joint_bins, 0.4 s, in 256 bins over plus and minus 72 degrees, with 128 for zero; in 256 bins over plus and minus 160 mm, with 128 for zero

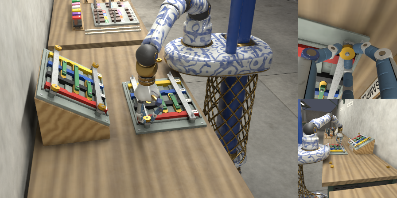R joints -58 64 -4 52 4 65 68, 405 522 54, 0 0 -100, 97 -23 0, 22, tips 0 -19 146, 17 10 146, -15 11 146. Torso joints 586. Base. Camera 597 1616 784, -15 -85 -51, -98 18 0

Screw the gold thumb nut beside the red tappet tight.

124 128 119 128 137 128 171 13 128 128 128 128 128 128 128 128 128 128 128 128 128
